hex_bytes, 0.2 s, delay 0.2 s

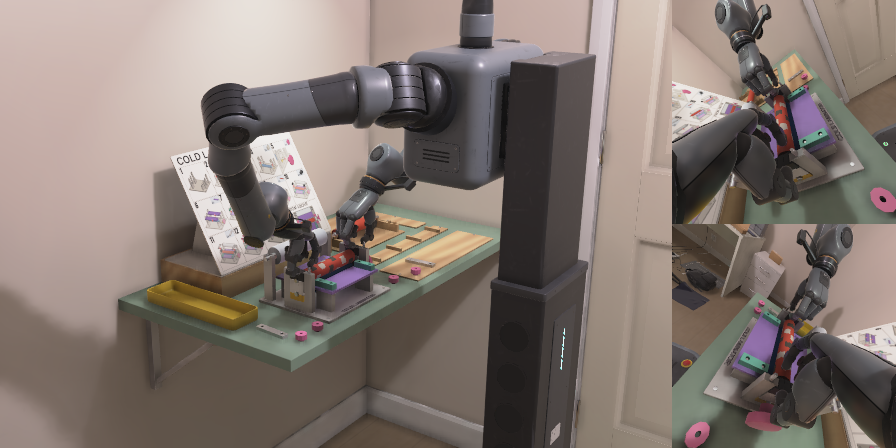R 49 703 2000, -4 100 -4, -74 -5 -67, 17, tips 17 23 108, 26 70 109, 6 44 75, -13 40 66. L -76 704 1834, 2 100 5, -43 5 -90, 17, tips 17 -23 107, 26 -70 109, 6 -43 75, -13 -40 66. Base. Camera 799, 0 31 95, 100 0 0

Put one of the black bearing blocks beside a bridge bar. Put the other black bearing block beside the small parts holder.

80180380D80980C7F6D198008008008008008008008008008008008008027FA802800800800D0D800800800800800800800800800800800800800800800
